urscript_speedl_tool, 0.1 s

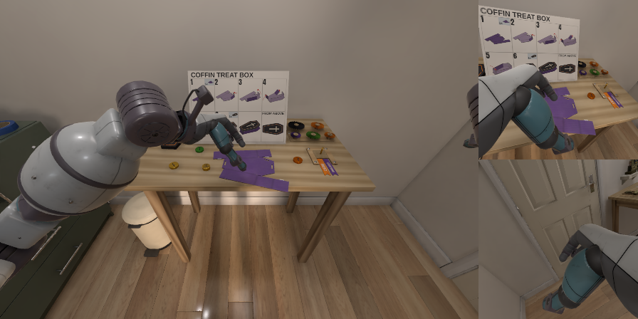R 547 210 271, 47 63 61, 79 0 -61, 54, tips 22 3 153, 22 100 150, 8 54 93. L 3 292 381, 63 77 -3, 0 -3 -100, 57, tips 22 -3 153, 22 -106 155, 8 -54 93. Base. Head 0 40. Camera 444, 0 64 77, 100 0 0

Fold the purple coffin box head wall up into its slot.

speedl(in_tool([0.000, 0.000, 0.000, 0.00, 0.00, 0.00]), a=5) # right
rq_move(164) # right
set_thumb([0.000, 0.029, -0.004]) # right
set_index([0.001, -0.004, -0.011]) # right
set_middle([0.000, 0.000, 0.000]) # right
speedl(in_tool([-0.021, -0.062, 0.012, 0.05, -0.35, 0.62]), a=5) # left
rq_move(151) # left
set_thumb([0.000, 0.000, 0.000]) # left
set_index([0.000, 0.000, 0.000]) # left
set_middle([0.000, 0.000, 0.000]) # left
set_base([0.000, 0.000, 0.00])
set_head([0.00, 0.00])
